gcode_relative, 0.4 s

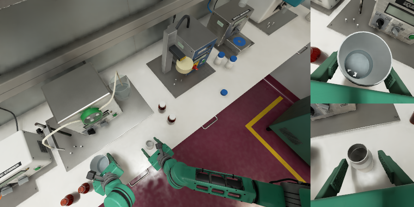R 340 -61 41, 76 10 -65, 13 -99 0, 76. L 392 170 112, 70 18 -69, 23 -97 -2, 81. Base. Camera 247 -34 822, 32 -23 -92, -58 -81 0

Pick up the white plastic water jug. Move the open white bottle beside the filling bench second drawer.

T1 G91 G1 X-44.9 Y-17.4 Z44.1 A-1.1 B0.2 C-0.7 S53.6
T2 G91 G1 X-21.9 Y-44.4 Z6.0 A6.3 B4.9 C-10.9 S70.0
